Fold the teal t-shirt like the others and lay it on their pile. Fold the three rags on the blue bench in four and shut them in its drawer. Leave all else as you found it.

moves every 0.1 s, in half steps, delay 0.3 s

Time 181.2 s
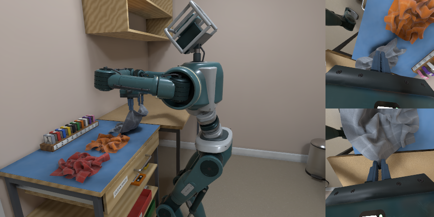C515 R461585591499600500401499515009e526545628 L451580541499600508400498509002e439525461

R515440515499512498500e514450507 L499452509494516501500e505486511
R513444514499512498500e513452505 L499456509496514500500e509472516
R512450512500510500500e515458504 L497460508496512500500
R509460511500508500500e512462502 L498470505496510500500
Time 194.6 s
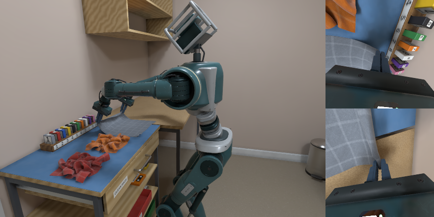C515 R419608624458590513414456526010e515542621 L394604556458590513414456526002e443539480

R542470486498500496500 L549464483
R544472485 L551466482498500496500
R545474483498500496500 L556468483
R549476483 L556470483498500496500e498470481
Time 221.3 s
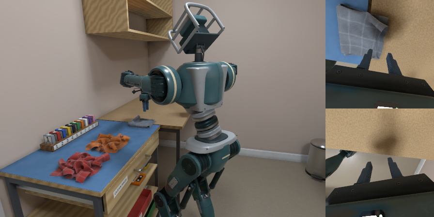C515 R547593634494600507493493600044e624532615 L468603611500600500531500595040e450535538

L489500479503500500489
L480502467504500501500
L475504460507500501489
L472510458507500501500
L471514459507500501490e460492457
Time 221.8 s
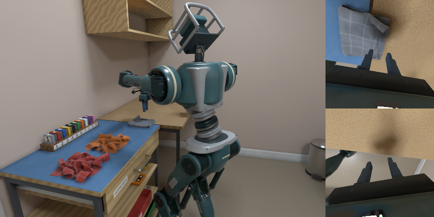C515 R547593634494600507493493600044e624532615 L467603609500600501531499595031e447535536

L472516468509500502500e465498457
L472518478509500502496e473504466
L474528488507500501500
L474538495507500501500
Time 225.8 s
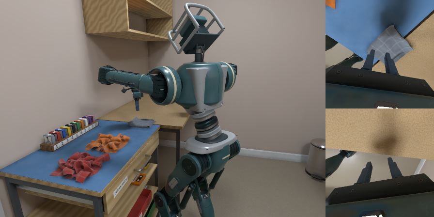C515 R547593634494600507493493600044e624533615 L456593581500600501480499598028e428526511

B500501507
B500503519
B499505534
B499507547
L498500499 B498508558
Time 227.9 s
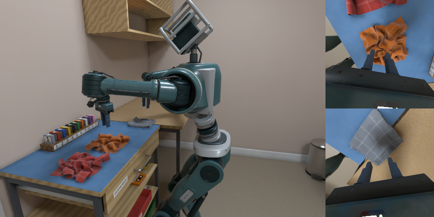C515 R468593600491600502439493579044e542533627 L422593505500600501429500570028e438526431

R492500477499508498500 L494500513500512500503
R487500462499510498500 L489500518500518500500
R484502451499514498500 L485500524500524500504
R482502441499518498500 L482502529500528500500
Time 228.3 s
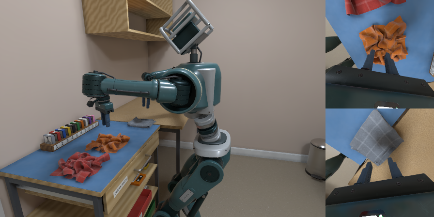C515 R468593599491600502440493580044e542533627 L421593505500600501430500572028e438526432

R480502435499520498500 L481502532500532500500
R478502434497520499500 L481502532501534502500
R477504432497520499497 L481502532501534502503
R478506434499520496497e437494477 L481504532501532502500
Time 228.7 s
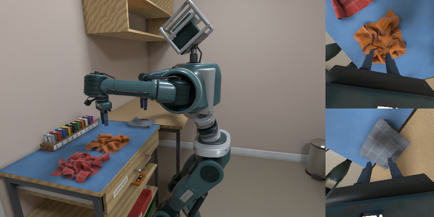C515 R465594588493600503450494586044e534532625 L418593511501600500445500584032e437527437

R478506434499520496500e439490474 L483504531500532500500
R478506434497520499500 L483506531500532500500
R478508434497520499500 L483506531500534500500e504500539
R478510434499520498500 L483506531501534502500e504500539
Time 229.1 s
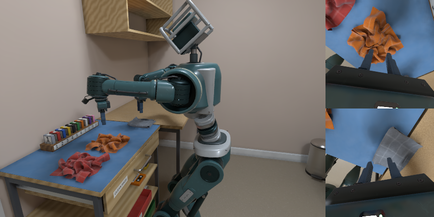C515 R461594576495600502461496592041e521532621 L415594517500600500465500594035e437529445

R477510432499520498500 L483504531501532502504
R478510434497520499500 L487506530500532500500
R476512434497520497500 L485508532500532500500
R476514434497520497500 L485510532501532502500
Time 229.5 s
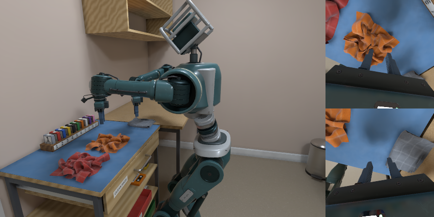C515 R455596560498600502477498597041e508531615 L411595524500600500491500600035e438530453

R476516434497520499497 L487512530501532502500
R474524435498520501500 L486524528501524502500
R471536438498520501500 L487540530500514500500
R470544442496518499500 L488554527498510501503
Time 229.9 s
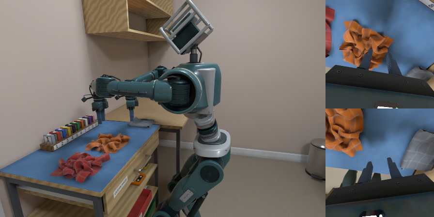C515 R451599548500600500490500599041e497533606 L408596530500600500512500599039e439533461

R471548451496516501500 L491558524498508501500
R477540461496514501500 L493550517499506503500
R484530472498510501500 L494536513501504502500
R491514484 L496518508
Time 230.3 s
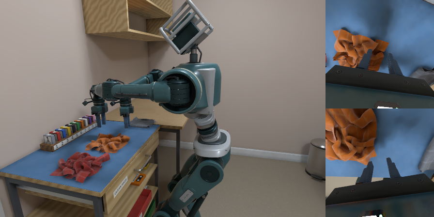C515 R444607533500600498506502600038e488538595 L406606537500600499526501597042e443539471

hold
hold
L500500500
hold
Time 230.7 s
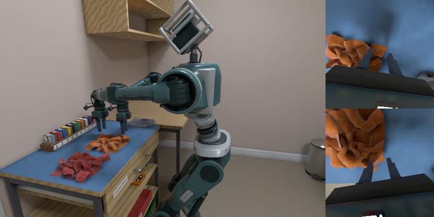C515 R441612528500600497512503599038e484542589 L405612539500600499528501596042e446544477

hold
R503514501 L503514503
R504526501 L504528505500502500497
R505532503 L504536507
R504530501 L504536505500500500497
R506530500 L506534504
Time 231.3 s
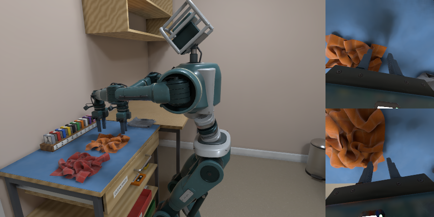C515 R441613528500600497512503599038e484543590 L405613539499600499528501596042e446545477

R506528500 L504532505
R503518501 L501520504
R500508500
hold
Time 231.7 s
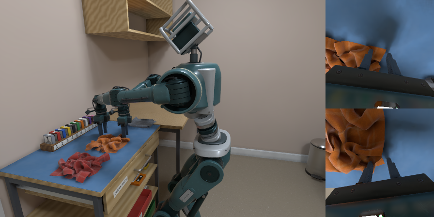C515 R442619528500600497512503599038e485546589 L406620540500600499529501596038e448549480

hold
L500500500
L500502500
R500502500 L500504500
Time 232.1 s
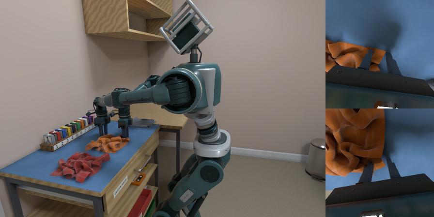C515 R443622528500600497512503599038e485548589 L406623541499600499529501596038e450551482

R500506500 L500506500
R500508500 L500508500
R500508500 L500508500
R500508500
R501510502
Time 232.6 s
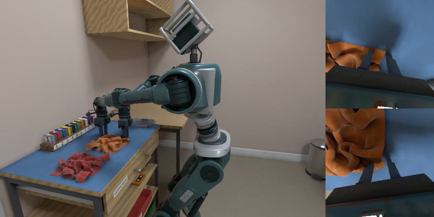C515 R443622528500600497512503599038e485548589 L406623541499600499529502596038e450551482

L500510500
hold
hold
L500508500
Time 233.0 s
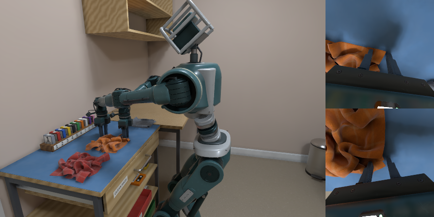C515 R443623528500600496512504599038e485548589 L406623541499600498529502596038e450551482

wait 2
R501508502500500500500 L500508500498500501500
R501508502496500499500 L500510500492500503500
R501508502494500500500 L500508500490500501500
hold
L500508500
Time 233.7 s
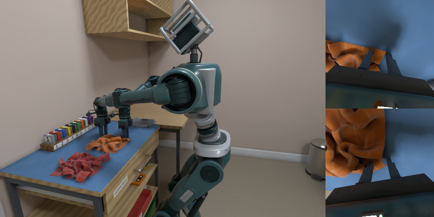C515 R443623528500600496512504599038e485548589 L406623540499600498529502596038e450551483

R500508500
hold
hold
R500508500498500501495 L500508500500500500495
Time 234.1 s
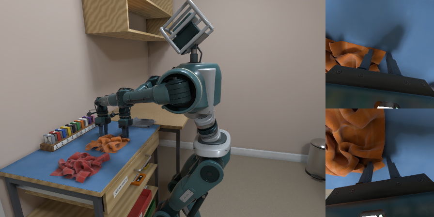C515 R443623528499600493511507599038e486549591 L407623540498600493529507596038e454552488

R499508498 L499508498
R499508492497500499495 L498508494498500501494
R499508490 L498510494
R499506490496500499494 L499508496500500500495
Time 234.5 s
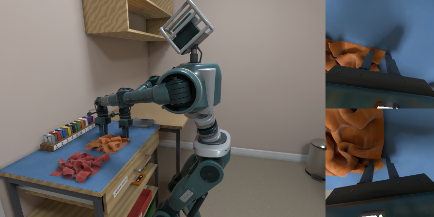C515 R443623529499600494512506599034e486549591 L407623541498600493529507596034e454552487

R501506489 L498510494
R499508492496500499495 L498510494499500498495
R499508490 L497508492497500499500
R500508494496500499495 L498508494498500501496
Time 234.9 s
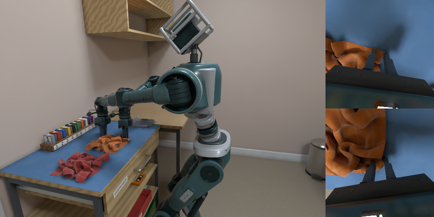C515 R443623528499600494512506599024e486549590 L406623540497600492529508595024e453552486

R499508492 L498510494
R500508494498500501495 L498510494500500500495
R499508492 L497510492
R501508496499500498497 L497508492499500498497
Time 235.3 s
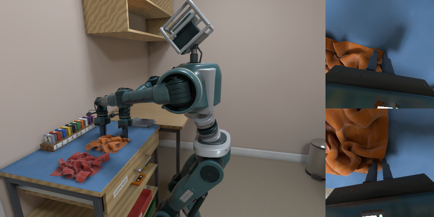C515 R443623527499600491512509599015e486549590 L406623539497600491528510595014e453551486

R500508494 L497508492
R501508497500500500495 L497510492
R501508496500500500500 L497508492
R501508496 L497508491
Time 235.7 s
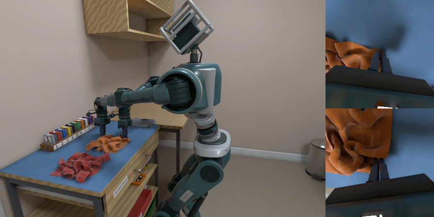C515 R442623525499600490512510599005e485550589 L406623538497600491529510595007e452551485

hold
hold
L498510494
hold
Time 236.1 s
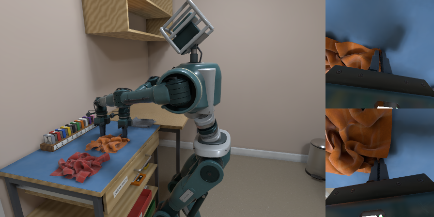C515 R442623525498600491512509599003e485550589 L406623538497600491529509595007e451551484

hold
R501504496 L498506494
R501502496 L498504494
R501500496 L496502495
R501498496 L496500495
L499500496500500500495
R500498500 L499498498
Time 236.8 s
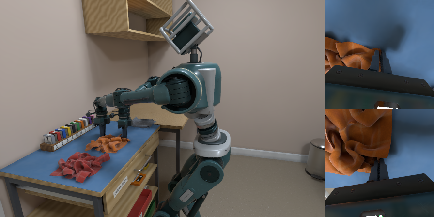C515 R442623525499600491512509599003e485550589 L406623537497600491529509595006e451551483

hold
hold
hold
hold
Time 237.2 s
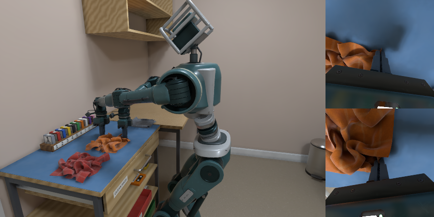C515 R442622524499600491512510599003e485549589 L405623537497600491529510595002e450551483

hold
R500500500
hold
L501502502
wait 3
R501490504502502499500 L501488504502498499500
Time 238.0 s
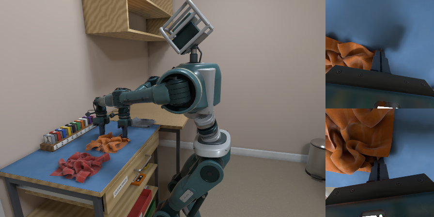C515 R442622524499600491512510599003e485549589 L405623537497600491529510595002e450551483

R503476509504504499500 L501474508504496499500
R507460515506506498500 L499458509506496498500
R510450518508510499500 L499448509508494497500
R513440521510512499500 L499436509510492499500
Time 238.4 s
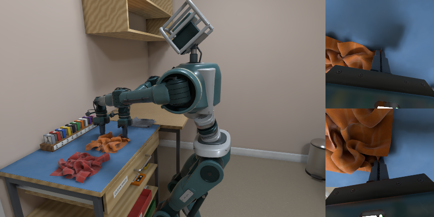C515 R443621525499600491513509599003e485549589 L405621538498600492528509596002e450550483

R516436524509510497500 L502432506510490499500
R519434525508496497500 L502430499508484497500
R521434525504482499500 L502430493503476497500e487458473
R525432525502472499500 L504430486499472498500e486454471
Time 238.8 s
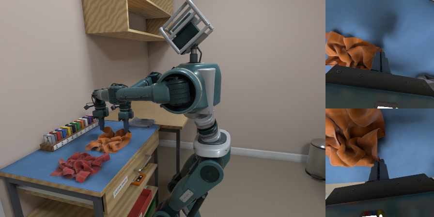C515 R445611528499600496519504598003e486543592 L405612539499600496524504597002e447545479

R527430525500470500500 L506430479500470500500
R529430524499470498500 L509432472500468500500
R531432523499470498500 L510434467500468500500
R528434522500468500500 L511436465499470498500
